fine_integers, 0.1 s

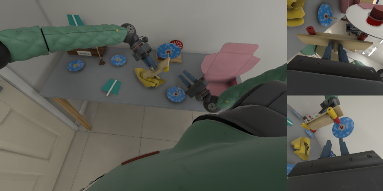R 446 -440 217, 93 27 26, -14 -40 90, 25. L 553 -319 230, -69 -34 -64, -60 -23 77, 20. Base. Camera 124 -41 750, 48 -25 -84, -46 -89 0
44609,-44048,21665,11447,10651,18300,2547,55330,-31935,23049,19436,-12847,-5525,2041,0,0,0

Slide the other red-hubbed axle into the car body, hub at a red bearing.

42955,-44510,19257,14576,9537,18534,2547,55333,-31952,23056,19428,-12846,-5522,18,-13,-15,-1
